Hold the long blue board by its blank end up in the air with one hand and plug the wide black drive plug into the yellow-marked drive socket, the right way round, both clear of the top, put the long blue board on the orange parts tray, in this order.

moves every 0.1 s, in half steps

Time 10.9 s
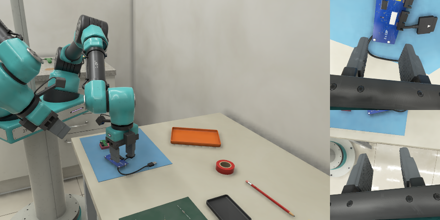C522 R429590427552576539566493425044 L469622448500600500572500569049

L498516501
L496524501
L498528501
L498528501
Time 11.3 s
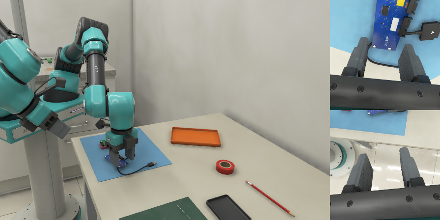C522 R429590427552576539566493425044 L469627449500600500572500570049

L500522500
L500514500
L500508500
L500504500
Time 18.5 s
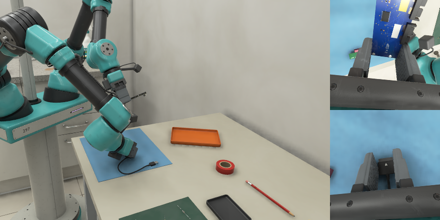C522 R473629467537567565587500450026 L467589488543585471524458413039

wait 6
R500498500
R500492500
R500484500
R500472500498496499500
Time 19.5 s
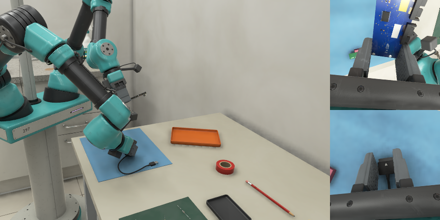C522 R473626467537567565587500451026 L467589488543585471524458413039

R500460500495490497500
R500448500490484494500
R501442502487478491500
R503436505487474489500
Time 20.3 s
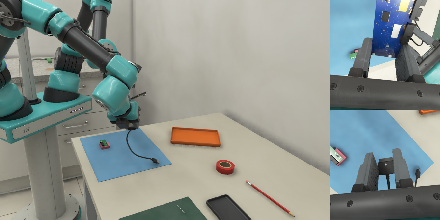C522 R475600469524575561597481486026 L467589488543585471524458413039

R512434513483472490500
R513434517483472490500
R513436519483472492500
R514438523483472492500
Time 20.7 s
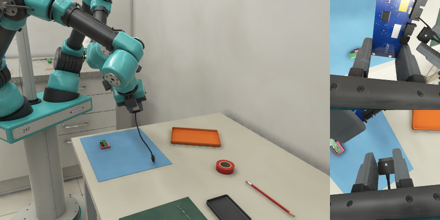C522 R478586473517581556596473510026 L467589488543585471524458413039

R518440528483472490500 L498498501
R515448535483474490500
R513458540483476492500
R508472539486478493500
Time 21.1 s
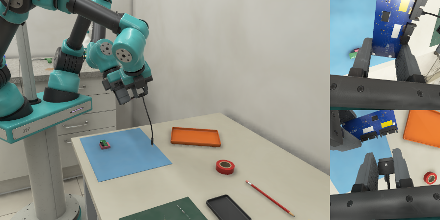C522 R481576481513587548590469531026 L466589488543585471524458413039

R503490534489484497500
R498500523493492498500
R497502511498496499500
hold
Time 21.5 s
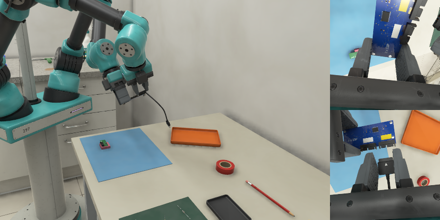C522 R480575485512588545587469538026 L466589488543585471524458413039

hold
hold
hold
hold
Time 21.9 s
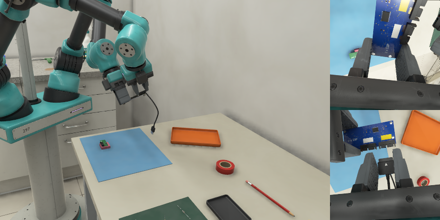C522 R480575485512588545587469538026 L466589488543585471524458413039

hold
hold
hold
hold
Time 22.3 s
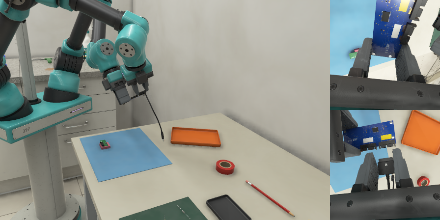C522 R480575485512588545587469538026 L466589488543585471524458413039

hold
hold
hold
hold
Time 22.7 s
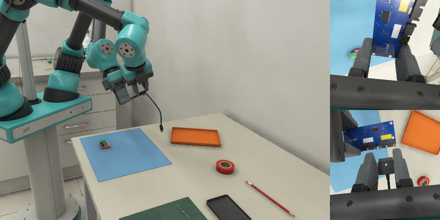C522 R480575485512588545587469538026 L466589488543585471524458413039

hold
hold
hold
hold
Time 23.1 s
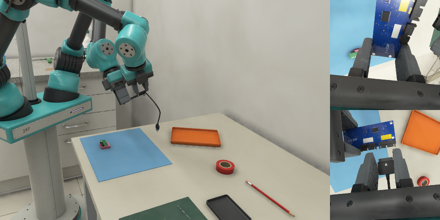C522 R480575485512588545587469538026 L466589488543585471524458413039

hold
hold
hold
hold
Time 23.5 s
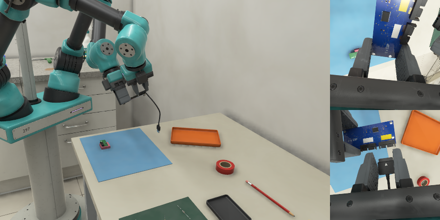C522 R480575485512588545587469538026 L466589488543585471524458413039

hold
hold
hold
hold
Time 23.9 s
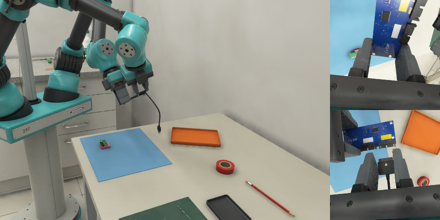C522 R480575485512588545587469538026 L466589488543585471524458413039

hold
hold
hold
hold
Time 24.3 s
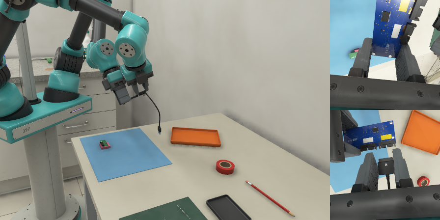C522 R480575485512588545587469538026 L466589488543585471524458413039

hold
hold
hold
hold
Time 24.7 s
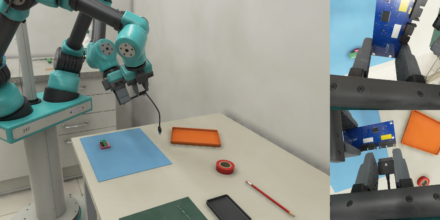C522 R480575485512588545587469538026 L466589488543585471524458413039

hold
hold
R501500502
R503502505
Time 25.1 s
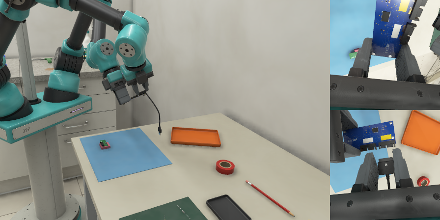C522 R480575485512588545587469538026 L466589488543585471524458413039

R505506511
R504506514498500499500
R501504512
R500502506
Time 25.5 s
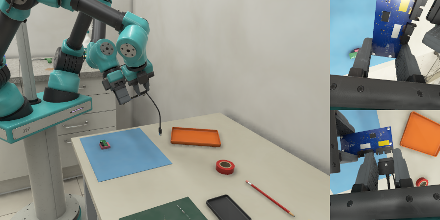C522 R481576487512589544587469538026 L466589488543585471524458413039

R501502502
hold
hold
hold
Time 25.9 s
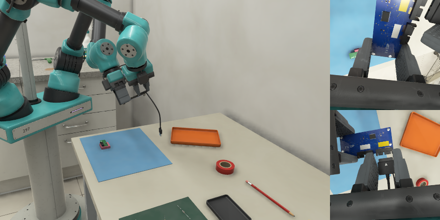C522 R481577488512589544587469538026 L466589488543585471524458413039

hold
hold
hold
R499502502
hold
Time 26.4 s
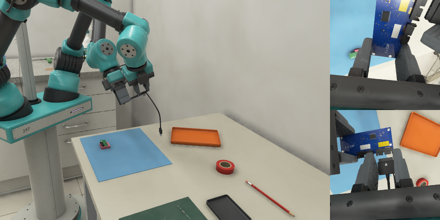C522 R481577488512589544587469538026 L466589488543585471524458413039

R499502504
R497504505
R498504507502500501500 L502500499502502499500
R498504507
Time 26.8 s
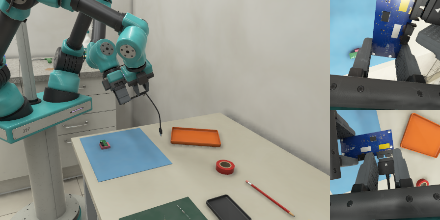C522 R481577489512589545587469538026 L466589488543585471524458412039

R498504509 L501498498502504499500
R496504509 L501496496
R497506511502498501500 L500496494501506498500
R497508511
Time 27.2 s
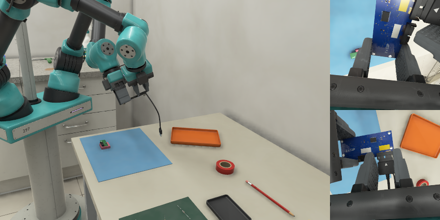C522 R481577489512589545587469538026 L466589488543586472524459412039

R497508513 L502496493501508498500
L502496491
L502496491
hold
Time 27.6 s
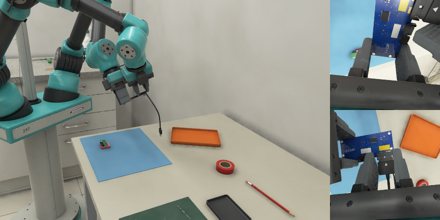C522 R481578489513589544587469538026 L466589488543586472524459412039

R496504509 L500496494499506498500
R497504505502498501500 L501498496499504498500
R499504504 L501498498500502500500
R499502502501500502500 L501500498498502501500
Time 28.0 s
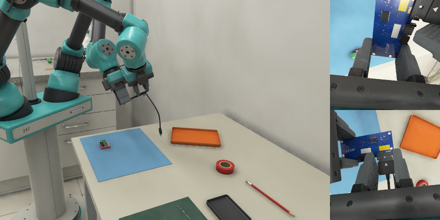C522 R481578489512588545587468538026 L466589488543586472524459412039

hold
hold
hold
R499500498
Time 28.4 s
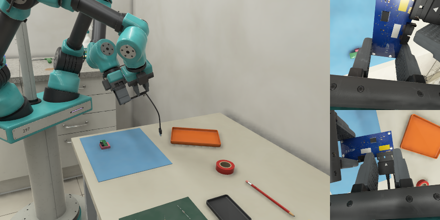C522 R481578489512589545587469538026 L466589488543585471524458412039

R500498494
R502498491
R502496491
R501498496
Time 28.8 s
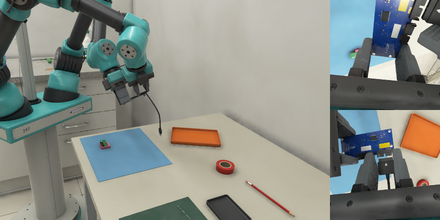C522 R481577488512589545587469538026 L467589488543585470523458412039

R499502502
hold
hold
hold
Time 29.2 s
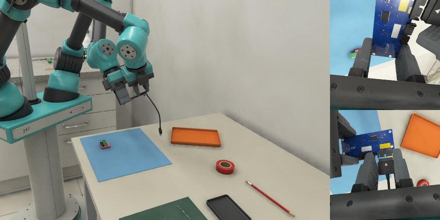C522 R481577488511589545587469538026 L467589488543585470523458412039

R501500502
hold
R501500504
R501502504
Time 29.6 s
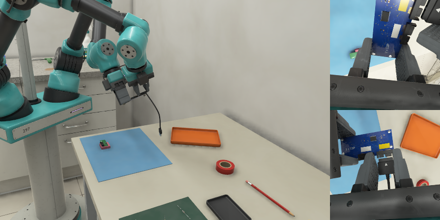C522 R481577489512589545587469538026 L467589488543585470523458412039

hold
R499502504
R499502504
R499502504
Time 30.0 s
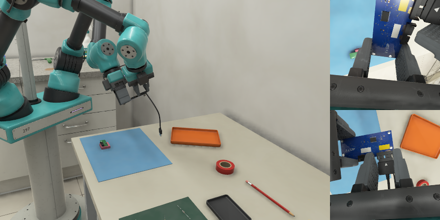C522 R481577489512589545587469538026 L467589488543585471524458412039

R499502502500500500500
hold
hold
R499502504
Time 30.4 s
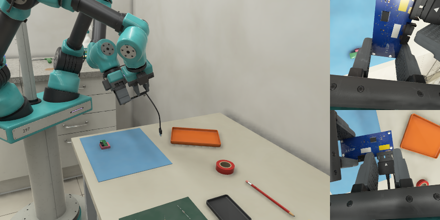C522 R481578489512589544587469538026 L467589488543585471524458412039

R500504506 L499498498502502499500
L501498496501504498500
R498504507502498501500 L500496494501506498500
R499504511
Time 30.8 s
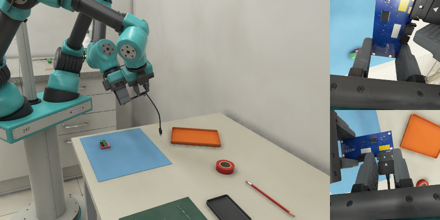C522 R481578489512589544587469538026 L467589488543586471524459412039

R497506511 L500496494503506497500
R497508513 L500496492503508497500
R495508514505498503500 L501496489501510498500
R496508516 L502496491501510496500
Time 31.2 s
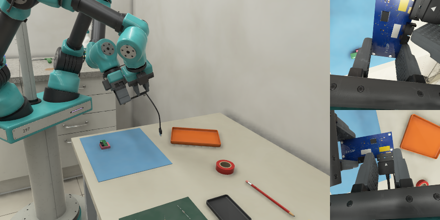C522 R481578490512589545587469538026 L467589488543586472523459412039

R497508513 L500496492503510495500
hold
hold
hold
R499506511 L500496492499508498500
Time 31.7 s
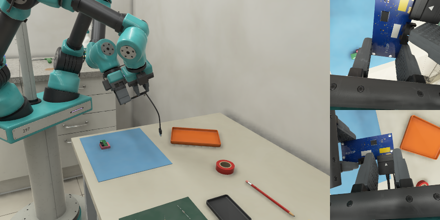C522 R481578490512589545587469538026 L467589488543586472523460411039

R498504509502498501500 L500496494499506498500
R499504504 L499498496499504498500
R499502502500500500500 L499498498498502501500
R500502500 L500500500498500501500
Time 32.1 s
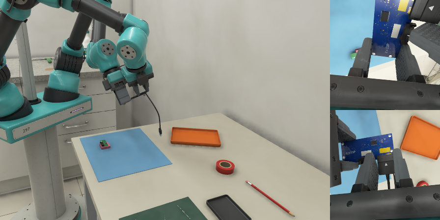C522 R481578490512589545587469538026 L467589488543586471523459412039

R500500500 L498498501498498501500
R501500498 L500500500
hold
hold
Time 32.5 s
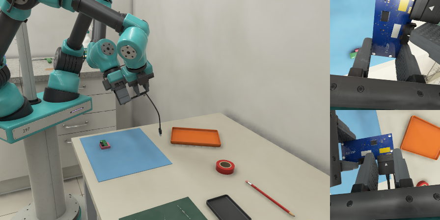C522 R481578490512589545587469539026 L467589488543586471523458412039

hold
R499500498500500500516
hold
hold
hold
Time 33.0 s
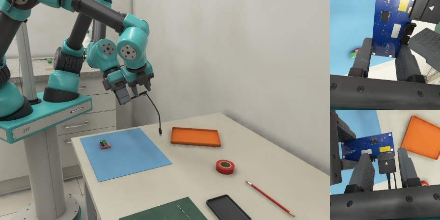C522 R481578490511588545587469539042 L467589488543586471524458412039

hold
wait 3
R500498500
R499496498
R498488494
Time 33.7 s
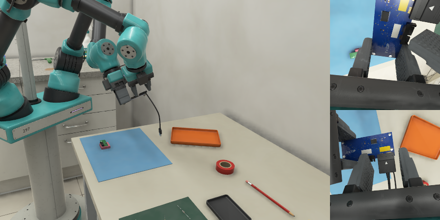C522 R480577490511589545587469539042 L467589488543586471524458412039

R496480486
R489470472500504500500
R480464456500506500500 L504500501500498500500
R472464439500508500500 L515498502500492500500
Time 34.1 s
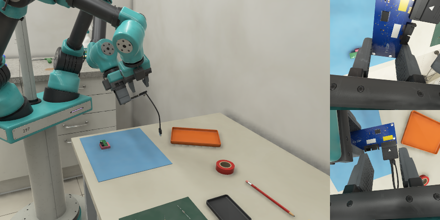C522 R478571484513589545588469537042 L467589488543586471524458412039

R463468423500512500500 L532496504500486500500
R455474413500514500500 L551494505500480500500
R451478405500514500500 L572494508501470502500
R451484407500514500500 L587492508501464504500
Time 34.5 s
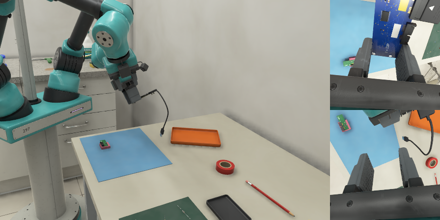C522 R469566465517588543591469528042 L478588490546586478538458417039

R453486415498514501500 L591492509502462506500
R461490430498510501500 L594496511502462506500
R471492445500508500500 L596498512502462508500
R483496467 L596500512503464510500
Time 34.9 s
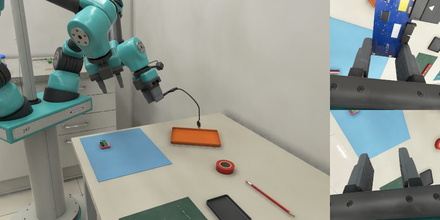C522 R461563450521589542593469520042 L498587492545589491561462431039

R492498486 L596504510501464512500
L596510510502464514500
R499500498 L596514510500464515500
L594524513498464517500
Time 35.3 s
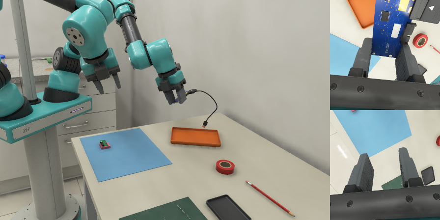C522 R460563448521589541593469520042 L518589495536593502581470450039

L592534511499466519500
L579552510497470519500
R500502500500502500500 L561572511495470522500
L534588510493470522500
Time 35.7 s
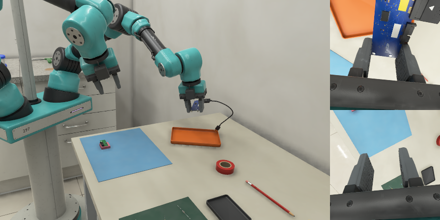C522 R460563448521589541593469520042 L535600498520598506594483472039

R500500500 L502598506492472525500
L483588505491476523500
L476574504492482519500
L475552500493488514500
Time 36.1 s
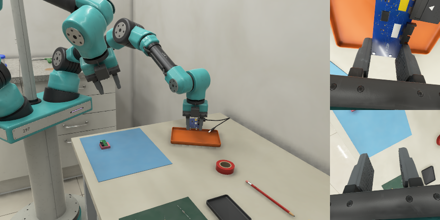C522 R460563448521589541593469519042 L533619499503600502599497490039

L484530500496492509500
L494514500497496505500
L498506501
hold
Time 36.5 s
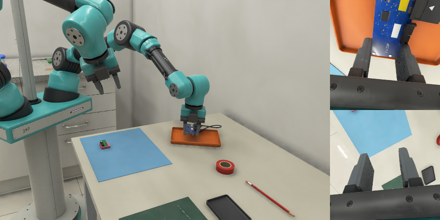C522 R460563448521589541593469519042 L531623499498600499600502494039

hold
hold
hold
hold
L491502498
